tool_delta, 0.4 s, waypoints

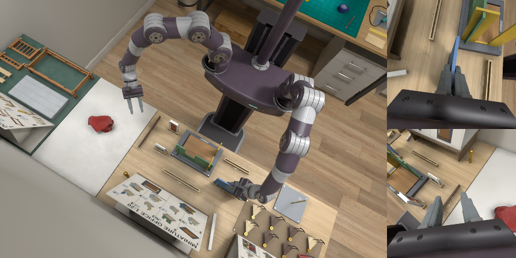R -187 1112 539, 17 71 -68, -97 -1 -25, 40. L 290 1199 182, -48 83 28, 50 -1 87, 9. Base. Camera 1329, 8 92 37, 100 -9 0

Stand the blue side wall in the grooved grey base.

R500500500 L531495468502499497491 B500500500
